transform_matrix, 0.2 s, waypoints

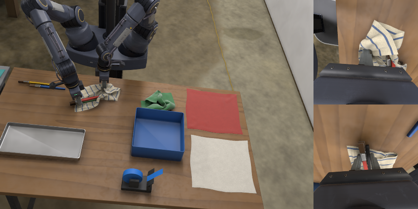R 497 -87 22, -9 19 -98, -92 -40 0, 27. L 368 19 15, 0 0 -100, 99 11 0, 0. Base. Camera 1624 181 1248, -68 7 -73, -3 99 12
right matrix: 0.390 -0.917 -0.086 0.497 -0.896 -0.400 0.193 -0.087 -0.211 0.002 -0.977 0.022; gripper: 0.027
left matrix: -0.106 0.994 0.004 0.368 0.994 0.106 0.003 0.019 0.002 0.005 -1.000 0.015; gripper: 0.000
base: 0.000 0.000 0.000

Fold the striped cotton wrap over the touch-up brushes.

right matrix: 0.387 -0.919 -0.077 0.499 -0.898 -0.394 0.194 -0.088 -0.209 -0.006 -0.978 0.022; gripper: 0.025
left matrix: -0.107 0.994 0.000 0.367 0.994 0.107 0.005 0.020 0.005 0.000 -1.000 0.013; gripper: 0.002
